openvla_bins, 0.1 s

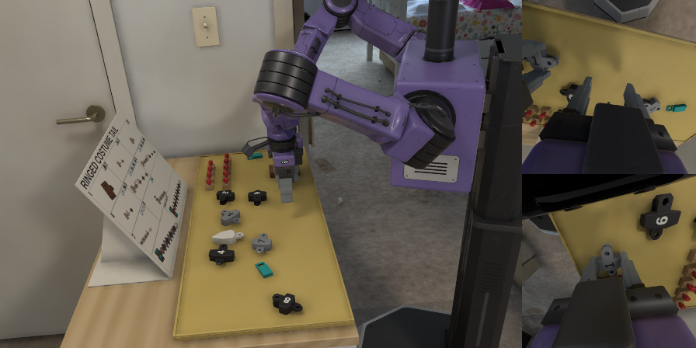R 73 6 1379, 8 87 48, -100 9 0, 41. L 62 43 1247, 8 88 48, 6 47 -88, 60. Base. Camera 1500, -8 -87 -48

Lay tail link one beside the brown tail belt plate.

128 128 128 128 128 128 76 128 128 128 128 128 128 163 128 128 128
